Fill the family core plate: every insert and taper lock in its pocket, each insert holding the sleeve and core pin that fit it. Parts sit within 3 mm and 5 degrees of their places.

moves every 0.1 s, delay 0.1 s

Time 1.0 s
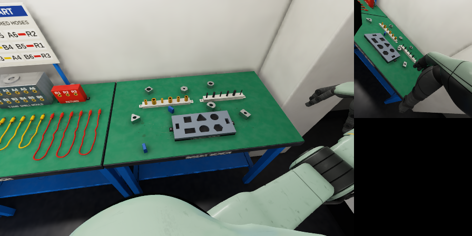C551 R635611344500600500459500591115t519487648i527625649m505626650r484626645e583592285

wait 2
Ri501500500m501500500r500488501
Ri502500500m502500500r500451492
Ri503500500m502500500r502430465
Rm502500500r503440438
Rr504472445
hold
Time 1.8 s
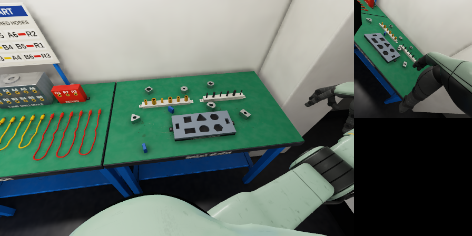C551 R634611344500600500459500591115t519487647i530625649m507626650r485554611e583592285

Rr500500491
Ri500499500r500500497
R498503503500502500500t500504501i500494501m500496500
R495508509500505500500t500507501i500491501m500493500
R491516517500510500500t500510501i500489500m500490500
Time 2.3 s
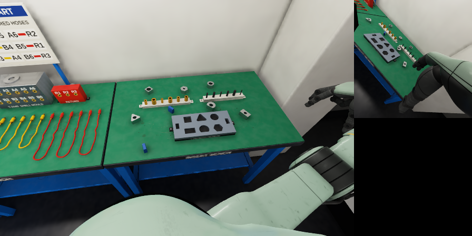C551 R634611345500600500461500592115t519488648i530623650m508625650r487549580e583593285

R488523525500514500500t500510500i500489500m500489500
R485528530500517500500t500510500i500490500m500489500
R484529531500518500500t500510500i500490500m500489500
R484529531500518499500t500511500i500489500m500489500
R485529532500518499500t500511500i500489500m500489500
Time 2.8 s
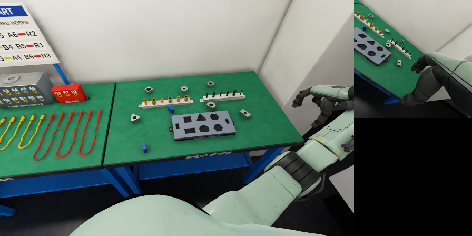C551 R628624358499600500487500599084t520503649i530605650m508608650r487548580e573608290

R484529532501518500500t500511500i501489500m500489500
R484529531501518500500t500510500i500489500m500489500
R484530531500518499500t500510500i500495500m500489500
R484529532500518499500t500509500i500496500m500495500
R484529532500518499500t500502500i500498500m500496500
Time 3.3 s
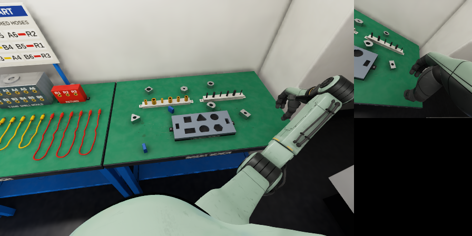C551 R619640376499600500522501598051t520520649i530589650m508591650r487548580e559622296

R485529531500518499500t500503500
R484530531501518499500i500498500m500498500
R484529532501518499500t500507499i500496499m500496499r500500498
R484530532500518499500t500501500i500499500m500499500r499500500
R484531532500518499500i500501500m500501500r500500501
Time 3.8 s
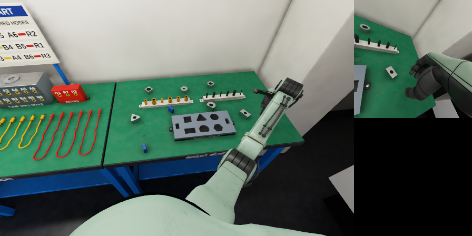C551 R611657394499600500554501584040t520526649i531585650m508586650r487549579e546627304

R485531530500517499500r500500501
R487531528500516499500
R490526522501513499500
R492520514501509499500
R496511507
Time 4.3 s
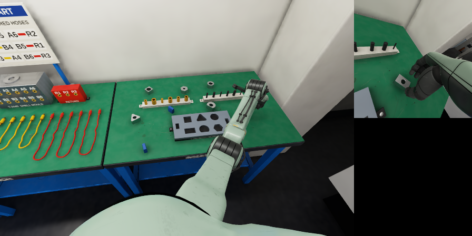C551 R603674409499600500577501564042t520526649i531586650m508587650r487549580e539623313

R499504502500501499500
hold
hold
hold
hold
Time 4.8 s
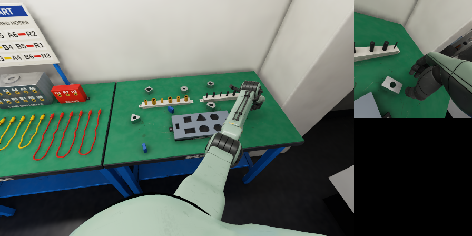C551 R602676411500600500579500561042t520526649i531586650m508587650r487549580e537622315

R500500500
R497500501
R490499504500499500500
R481498506500498500500
R472497509500498500500
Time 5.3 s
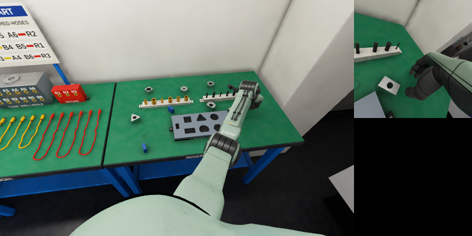C551 R599676412500600500579500562042t520526649i531586650m508587650r487549580e536622315

R471498510500498500500
R477501508500498500500
R486504504500498500500
hold
R499500500
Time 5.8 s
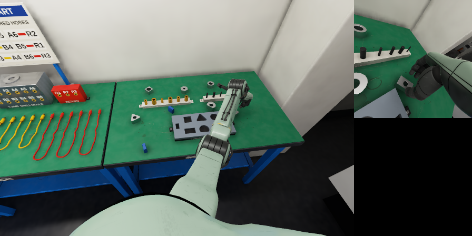C551 R587677416500600500577500564042t520526649i531586650m508587650r487549580e530626316

R500499500
hold
R499501500t500502500
R497505501500501500500t500505499i500498499m500498499r500500499
R496509501t500501500i501500500m501500500r500500501
R496512501500501500500i500499500m500499500r500500501
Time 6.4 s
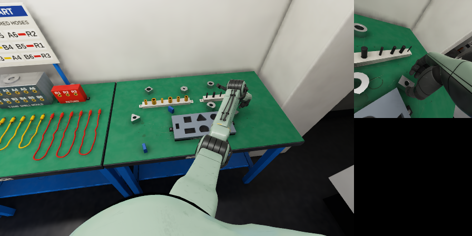C551 R587678416500600500577500564038t520528648i531585649m508586649r487549579e530626316

R497513501
R498512501
R499508500r500500499
R500504499
hold
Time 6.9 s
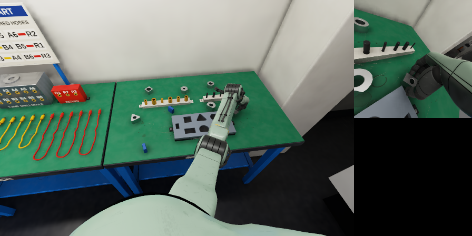C551 R585684417500600500577500563039t519527649i531585650m508586649r487549580e529626316

R500500500
hold
Rt500503500i500498500m500498500
Rt500505500i500496500m500496500
Rt500505500m500496500
Rt500505500i500496500m500496500
Rt500504500i500501500m500496500
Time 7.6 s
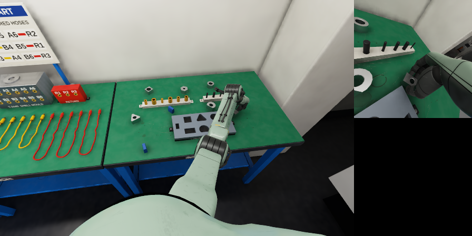C551 R586684417500600500577500563031t520532649i531582650m508582650r487548579e529626316

Rt500499500i500501500m501500500
Rt500507498i500497499m500497499r500500499
Rt501515495i499492498m500493497r500500497
Rt502523493i499488497m499489496r500500496
Rt502521494
R500496500r500500497
R499488500r500500497
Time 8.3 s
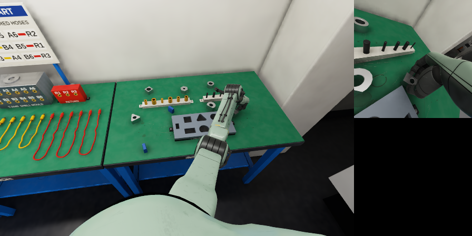C551 R586684417500600500577500563026t520535648i531580649m508581649r487549576e529626316

R496477498500499500500r500500497
R489468493500495500500r500501497
R481466489500492500500r500501497
R474472486500489500500
R468480483500486501500r500501497
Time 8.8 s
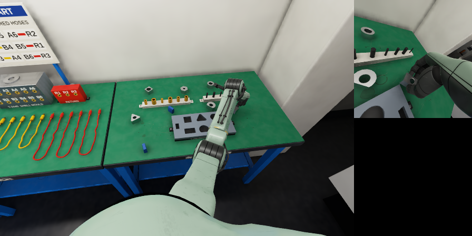C551 R581672414501600500573499568026t520535648i531580649m508581649r487549571e527631312

R464489480499485501500
R461495478499484501500
R459499477499482501500r500502499
R459499477499482501500
R459499478499483501500
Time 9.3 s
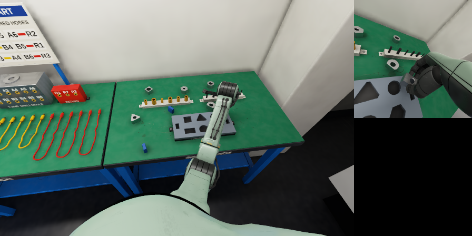C551 R561667403501600501550499587026t520535648i531580649m508581649r487551568e519644301

R459499478499482501500
R460500477499482501500
R460499477500483501500
R459500477500483501500
R459501477499482501500
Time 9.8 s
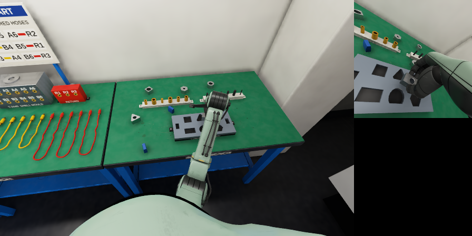C551 R539667391501600501519499598026t520535648i531580649m508581649r487552568e512653289

R462504479499483501500
R466507481499485501500
R474509486499489501500
R484510492499493501500
R492508496500496501500
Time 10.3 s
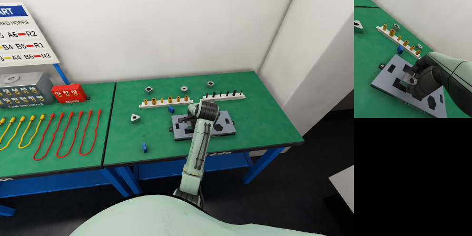C551 R520670380501600500491500600026t520535648i531580649m508581649r487552568e506658280

hold
hold
R500503500499500500500
R500507499498499500500
R500507500
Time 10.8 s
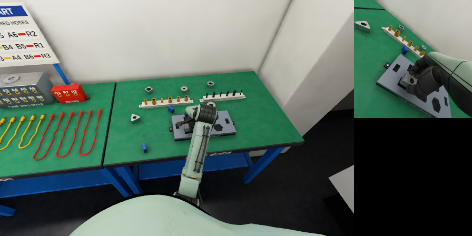C551 R518673379500600500487500599026t520535648i531580649m508581649r487552568e505659279

R500506500
hold
R500500499
hold
hold
